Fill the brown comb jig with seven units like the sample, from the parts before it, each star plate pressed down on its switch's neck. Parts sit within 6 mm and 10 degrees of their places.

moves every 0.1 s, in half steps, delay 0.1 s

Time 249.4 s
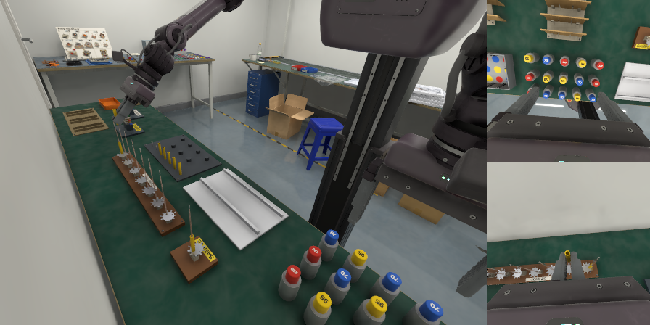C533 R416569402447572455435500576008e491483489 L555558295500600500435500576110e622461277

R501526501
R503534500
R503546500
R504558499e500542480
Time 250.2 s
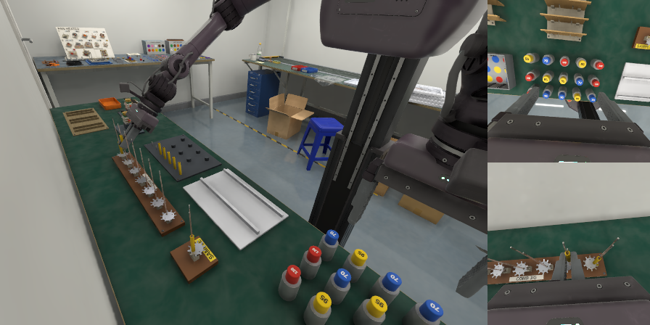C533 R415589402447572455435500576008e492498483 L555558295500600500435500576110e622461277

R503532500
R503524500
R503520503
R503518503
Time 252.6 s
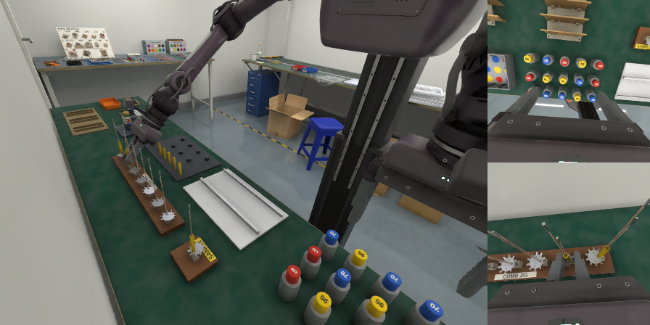C533 R416601402447572455435500576019e493504480 L555558295500600500435500576110e622461277

R546452542
R553456555
R554468565501500501500
R554490568
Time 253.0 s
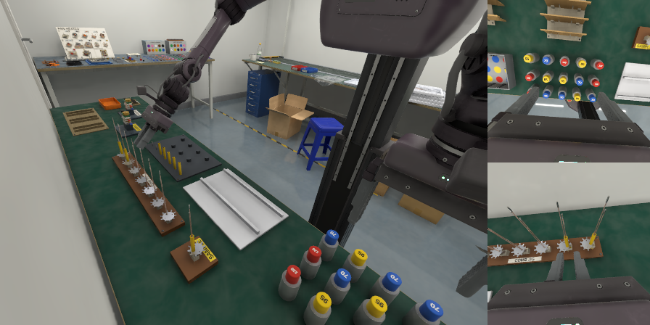C533 R425592412447572455436500577019e494490489 L555558295500600500435500576110e622461277

R548506562
R536510546
R523508528
R513504513
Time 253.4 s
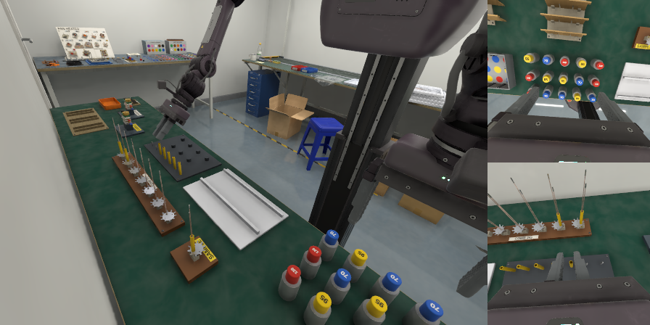C533 R435591425447572456436499576019e494478493 L555558295500600500435500576110e622461277

hold
hold
hold
R497514497
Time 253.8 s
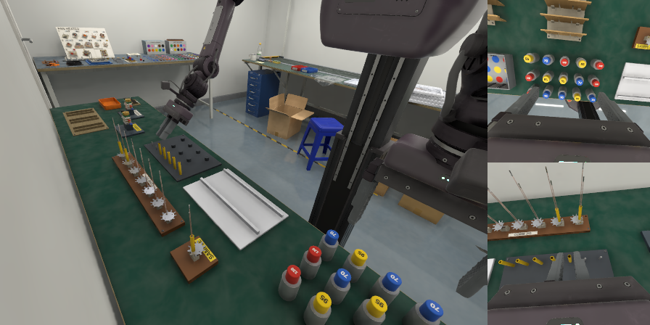C533 R436592426447572456436499576019e494478493 L555558295500600500435500576110e622461277

R493532493
R491546492
R493552493
R496546496
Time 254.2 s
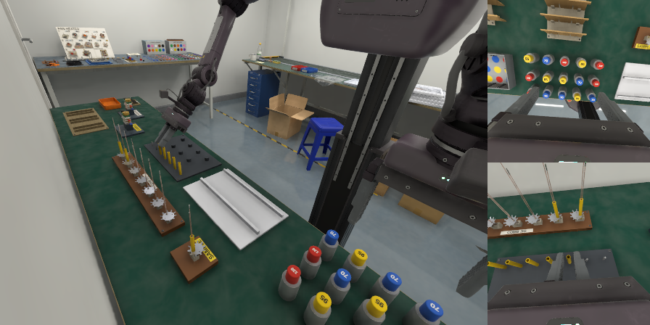C533 R434600425447572456436499576019e496486492 L555558295500600500435500576110e622461277

R501534499
R503516500
R504502501
hold
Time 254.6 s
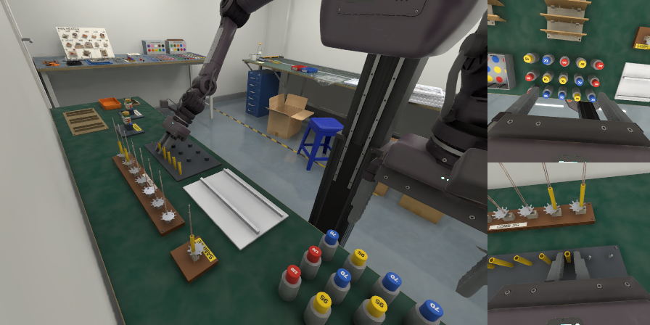C533 R433607425447572456436499576019e498494490 L555558295500600500435500576110e622461277

R503498500499498501489
hold
R503498500500500500500
hold
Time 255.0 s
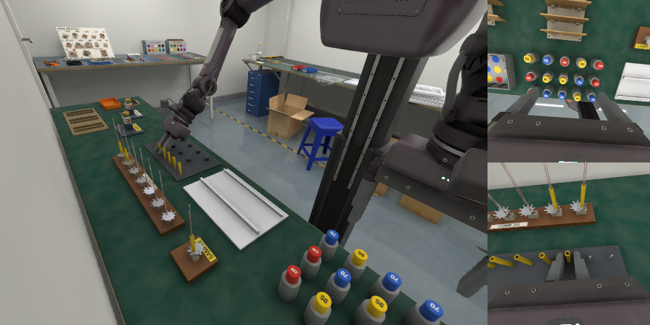C533 R434607425447572455435499576018e498494490 L555558295500600500435500576110e622461277

hold
hold
R501496501
R501482501
R503462500
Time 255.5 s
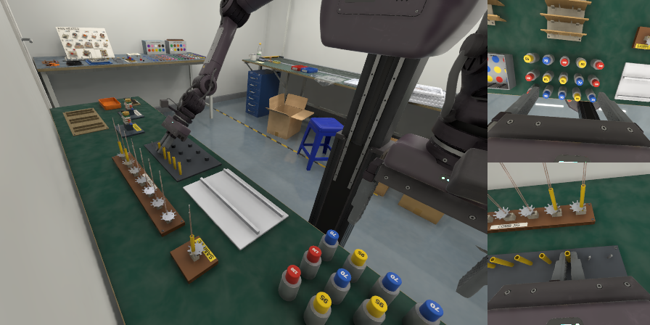C533 R434606425447572455435500576008e498494490 L555558295500600500435500576110e622461277

R501434496
R501412487
R500408466
R500412446
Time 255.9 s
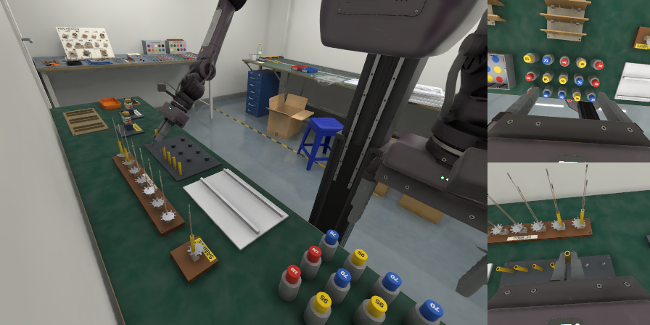C533 R433591423447572455435499576008e495482493 L555558295500600500435500576110e622461277

R498416434
R497420429
R497428426
R498436428
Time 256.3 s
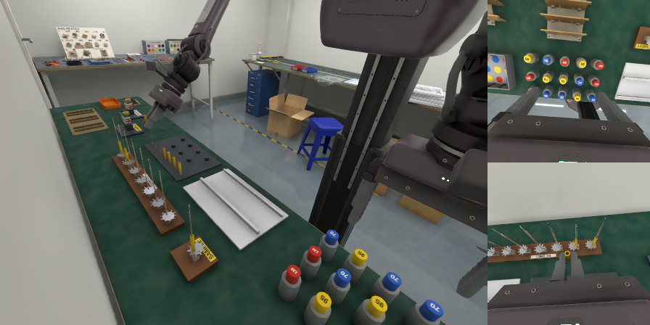C533 R433575410447572455435499576008e492472492 L555558295500600500435500576110e622461277

R500452443
R500468466
R501484484499500499500
hold
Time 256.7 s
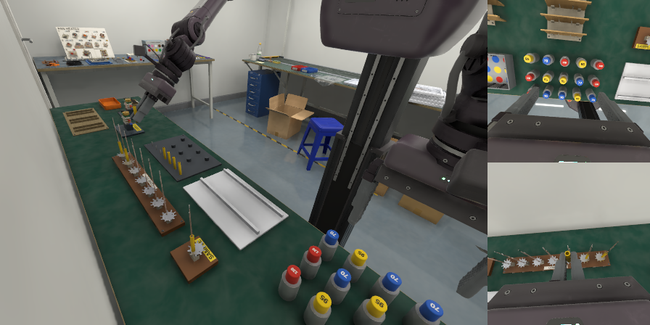C533 R432564397447572455435499576008e492475491 L555558295500600500435500576110e622461277

R503498500500500500500
hold
hold
R484498487
R469500475
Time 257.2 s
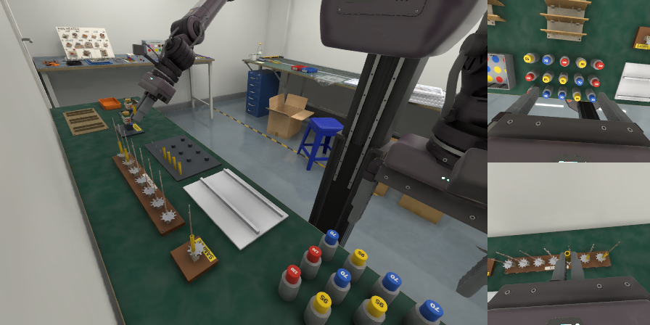C533 R432564397447572455435500576008e492475491 L555558295500600500435500576110e622461277

R470502473
R476502479
R489508489
R500514497
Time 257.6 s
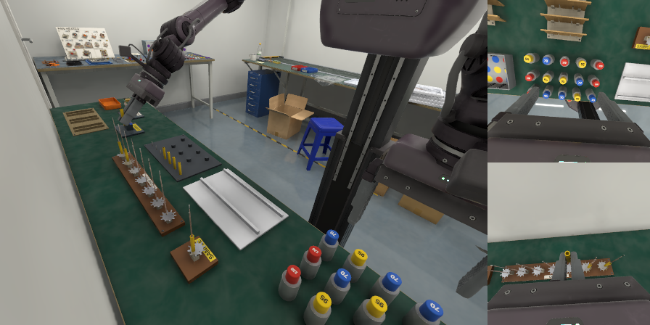C533 R425564391447572455435500576008e491485488 L555558295500600500435500576110e622461277

R504518501
R503520503
R500520503
R499522504
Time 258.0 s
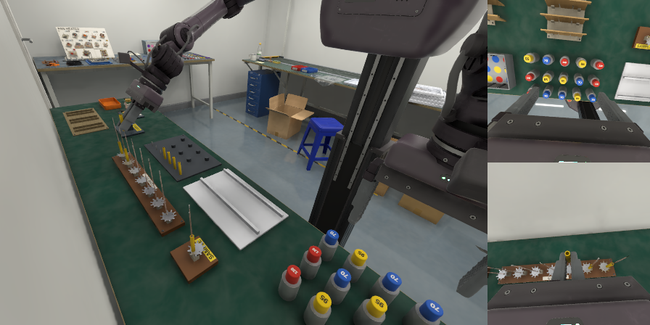C533 R425568391447572455435500576008e491488487 L556558295500600500435500576110e622461277

R500524503
R501530501
R504542501
R503552500
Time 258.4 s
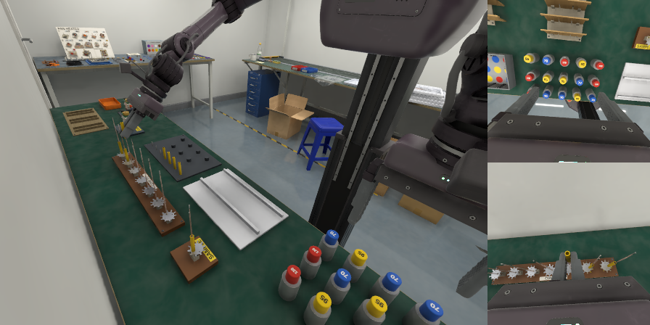C533 R424575391447572455435500576008e492492486 L555558295500600500435500576110e622461277

R504562499
R504568499
R503566500
R501554501
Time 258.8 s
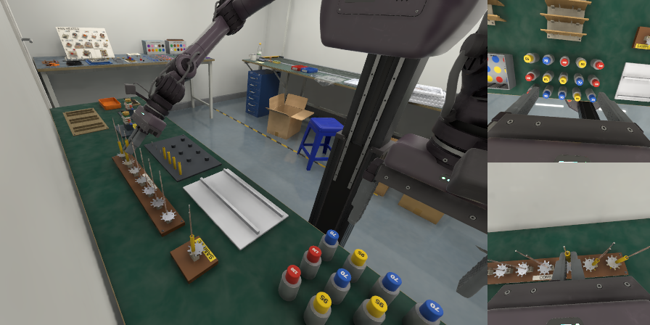C533 R425589391447572455435500576008e493501482 L555558295500600500435500576110e622461277

R501538501
R503526500
R503522503
R503520503
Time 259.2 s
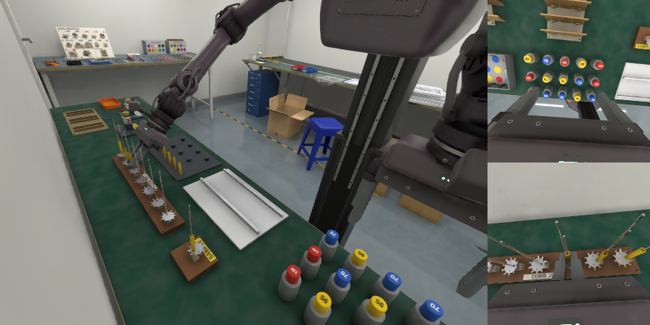C533 R424598391447572455435500576008e495507478 L555558295500600500435500576110e622461277

R504518504
R507524507
R509530508
R510534510
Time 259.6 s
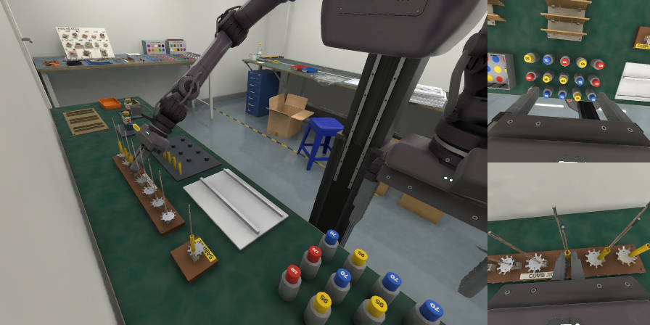C533 R425601391446571454435500576008e496509477 L556558295500600500435500576110e622461277

R509536508
hold
hold
R507526507
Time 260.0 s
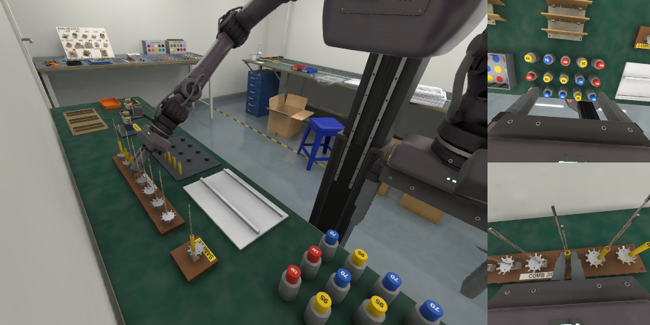C533 R425601391445569454435500576008e496510477 L556558295500600500435500576110e621461277

R507516507
R504506504
R504498501504500496511
R504498501
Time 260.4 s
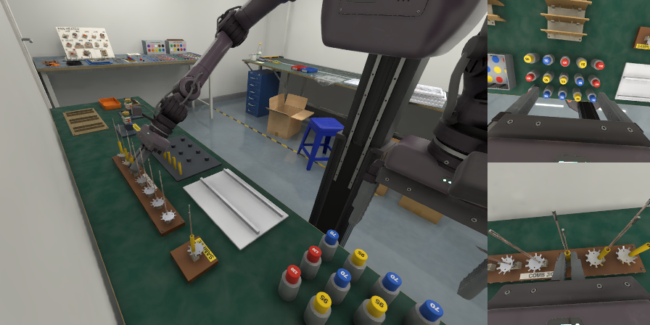C533 R425601391446571454435500576008e495509477 L555558295500600500435500576110e621462277

hold
hold
hold
hold
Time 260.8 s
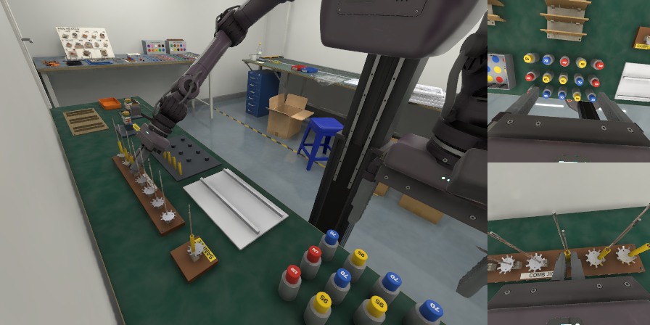C533 R425601391447572455435500576008e495509477 L555558295500600500435500576110e622461277

R501498501
hold
hold
hold
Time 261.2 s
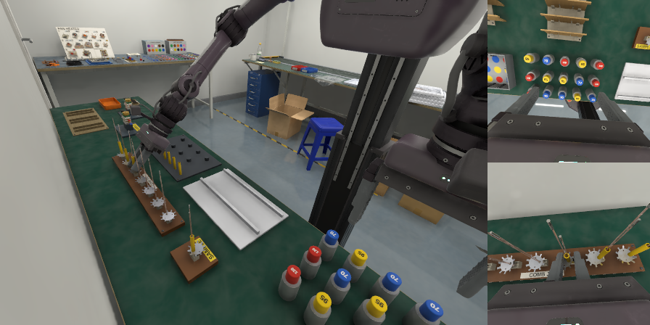C533 R425601391447572455435500576019e495509477 L555558295500600500435500576110e622461277

R504496501
R510490507
R518480515
R531464531
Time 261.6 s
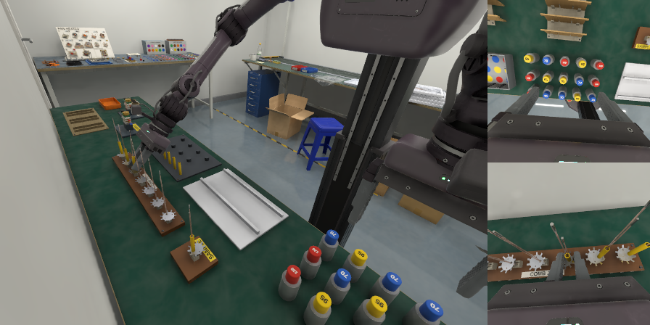C533 R426600392447572455435500576019e495508478 L555558295500600500435500576110e622461277

R544452546
R547458563
R543470576
R537490579
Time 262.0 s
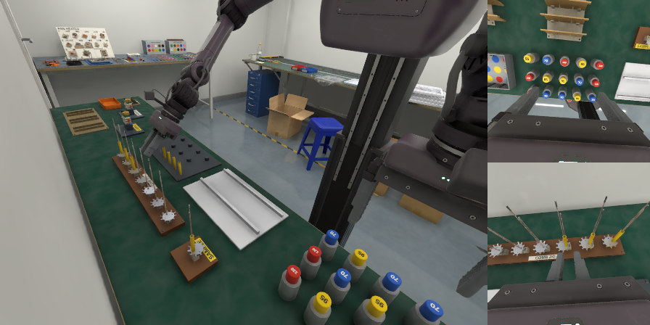C533 R434592402447572456435499576019e495494489 L555558295500600500435500576110e622461277

R536506575501500501500
R529510554
R517508534
R510504515
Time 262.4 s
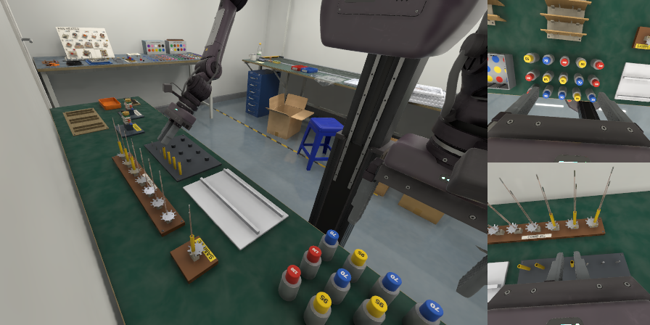C533 R441591417447572456435499576019e495482493 L555558295500600500435500576110e622461277

R504500504
hold
hold
R497514497
R494532494
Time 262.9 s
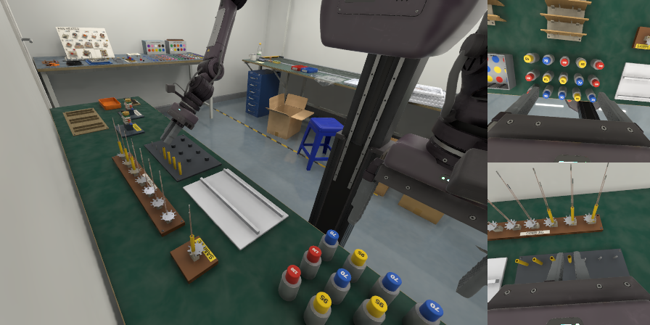C533 R442592419447572456435499576019e495481493 L555558295500600500435500576110e622461277

R493546493499500501500
R491554494
R496546496
R501532499
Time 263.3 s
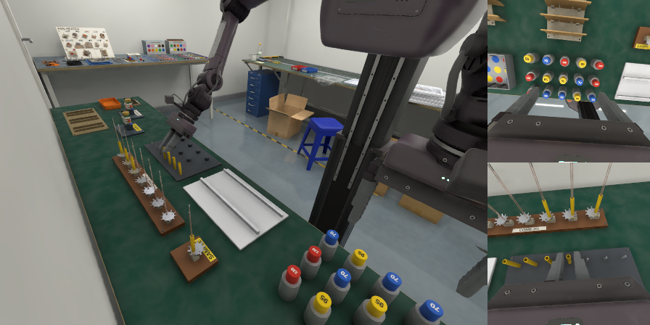C533 R440600418446572455435499576019e498492492 L555558295500600500435500576110e622461277

R503514500
R503502500
hold
R501498501499500499489
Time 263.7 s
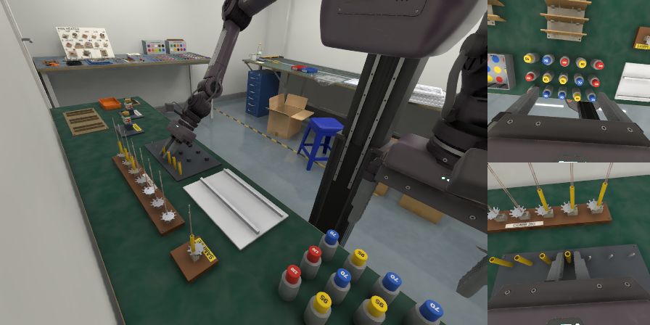C533 R440607417446572455435499576019e499497490 L555558295500600500435500576110e622461277

hold
R501498501
hold
hold
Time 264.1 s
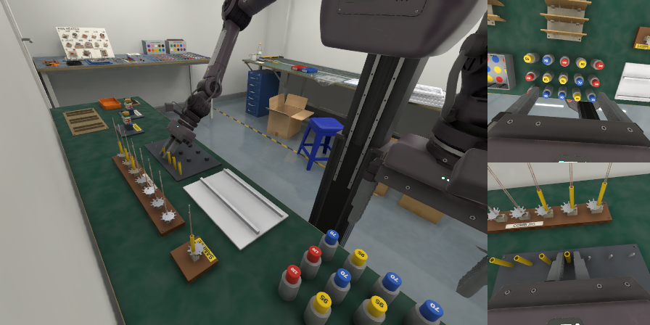C533 R440607417447572455435500576018e499497490 L555558295500600500435500576110e622461277

hold
R503490500
R503472500
R503446497
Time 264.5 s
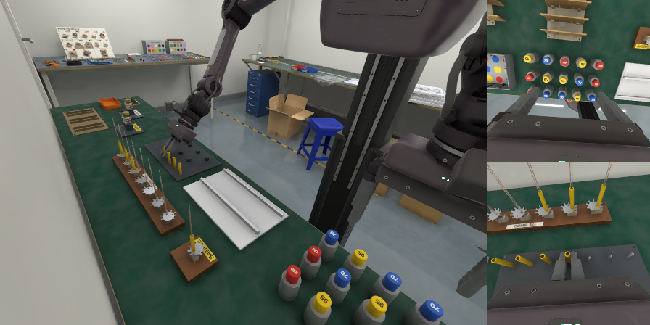C533 R440605417447572455435500576008e499496491 L555558295500600500435500576110e622461277

R501418490
R503406472
R505408449
R505416429
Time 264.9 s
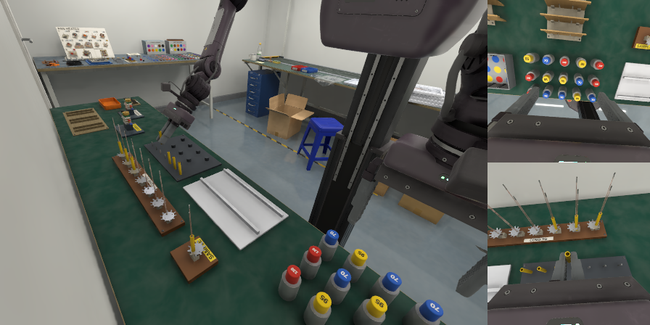C533 R440588413447572455435500576008e495482493 L555558295500600500435500576110e622461277

R505420421
R507426419
R505432418
R505444429
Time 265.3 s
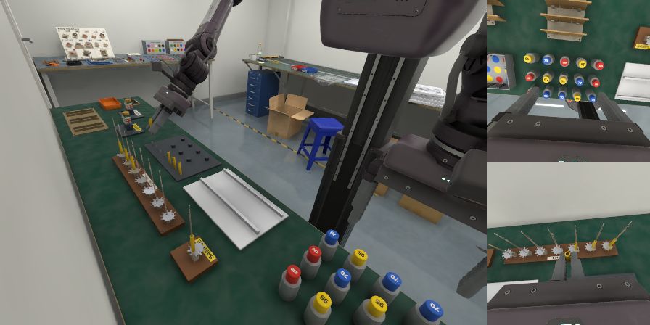C533 R441571395447572455435500576008e493479492 L555558295500600500435500576110e622461277

R505462449
R504480470
hold
hold
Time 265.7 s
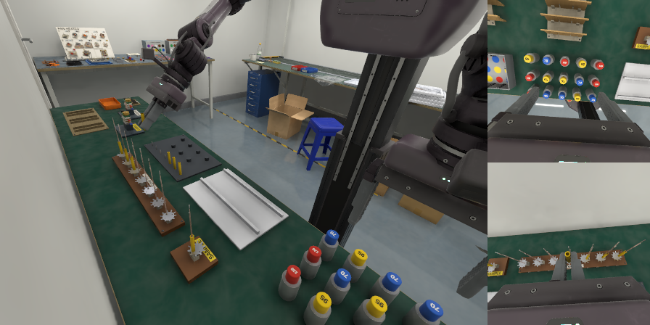C533 R441564385447572455435500576008e492486489 L555558295500600500435500576110e622461277

R503498503
hold
R493498493
R477500480
R470500473
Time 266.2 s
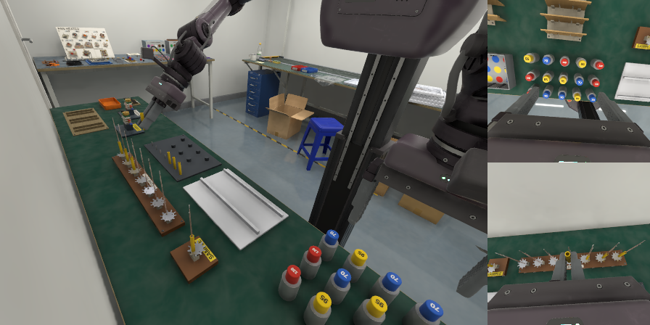C533 R441564385447572455435500576008e492487489 L555558295500600500435500576110e622461277

R472500475
R482506485
R494512494
R501516501
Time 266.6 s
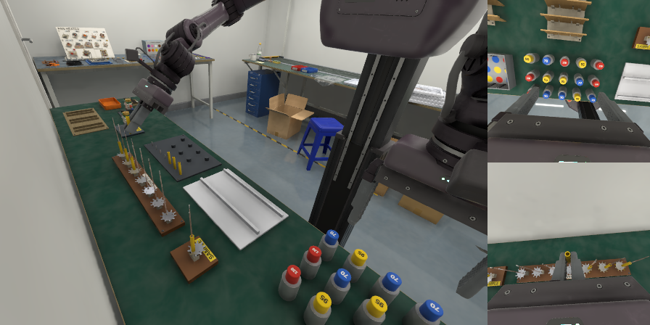C533 R435564380447572455435500576008e491494484 L555558295500600500435500576110e622461277

R503520503
R503522503
R499520504
R499522504
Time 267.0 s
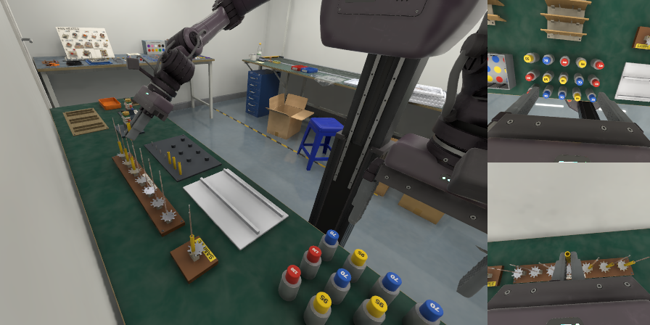C533 R434569380447572455435500576008e492497483 L556558295500600500435500576110e622461277

R501526501
R501534501
R503546500500500500500
R504558499
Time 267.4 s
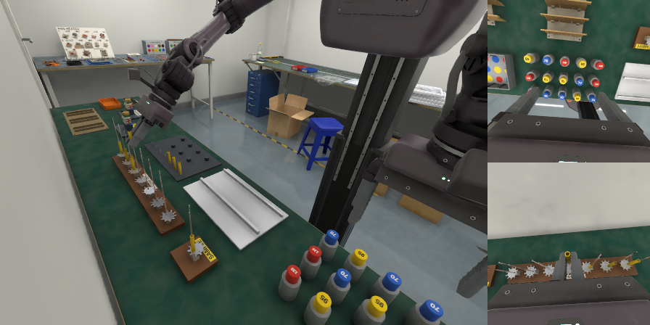C533 R434576380447572455435500576008e493500482 L555558295500600500435500576110e622461277

R504568499
R503568500
R503560500
R501548501500500500500
